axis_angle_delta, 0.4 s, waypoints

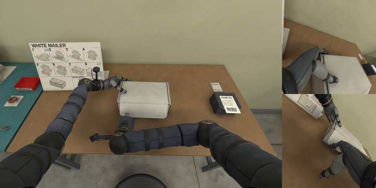R 397 84 848, 14 1 -99, 99 -5 14, 96, tips 15 -9 124, 24 103 125, 7 101 126, -10 41 66, -21 39 60. L 636 90 904, -16 -91 -39, -97 7 25, 88, tips 16 5 124, 24 -98 125, 6 -98 125, -13 -111 120, -38 -123 85. Base. Head 0 52. Camera 125 0 1483, 62 0 -79, 0 -100 0

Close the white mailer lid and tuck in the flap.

right position: 0.9 -0.1 -0.1; rotation: -0.03 -1.00 0.01 5.0; gripper: 9.6; thumb: 0.0 0.0 0.0; index: 0.0 -0.1 0.0; middle: 0.0 0.3 -0.1; little: 0.0 0.0 0.0
left position: 0.2 0.0 1.3; rotation: 0.09 1.00 0.01 10.6; gripper: 8.8; thumb: -0.1 0.0 0.1; index: 0.0 0.0 0.0; middle: 0.0 0.0 0.0; ring: 0.0 0.0 0.0; little: 0.0 0.0 0.0
base: 0.0 0.0 0.0
head: 0.2 -0.2
